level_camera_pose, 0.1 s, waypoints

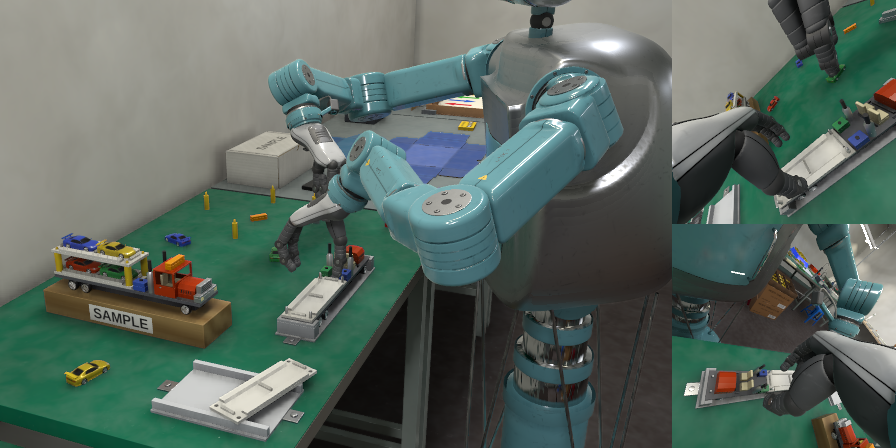R -11 436 1250, 0 100 0, 49 0 -87, 27, tips 15 17 125, 15 76 125, 6 44 74. L -31 499 1115, 0 100 0, 93 0 -36, 60, tips 15 -9 125, 24 -84 125, 6 -84 125. Base. Camera 589, 0 36 93, 100 -1 0
R497609562500600500549500413027t500500500i500500500m500500500 L492625529500600500593500464060t500500500i500500500m500500500 B500500500

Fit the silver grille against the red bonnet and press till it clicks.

R497609562500600499551499414028t500500499 L492620529500600500593500464059t500499500
